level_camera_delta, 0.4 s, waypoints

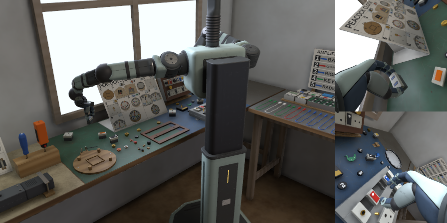R 207 685 1781, 2 100 2, 70 -3 71, 35, tips 12 16 104, 20 63 105, 5 63 105, -8 34 55. L -458 691 1522, 0 100 0, -16 0 -99, 39, tips 12 -13 104, 20 -65 105, 5 -65 105, -8 -36 47. Base. Camera 800, -1 40 92, 100 2 0

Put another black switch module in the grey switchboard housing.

R502501538498436499523t500488500i500512500m500512500r500500500 L500500500500499500485t502476494i498513498m500512497r500499500 B500500500
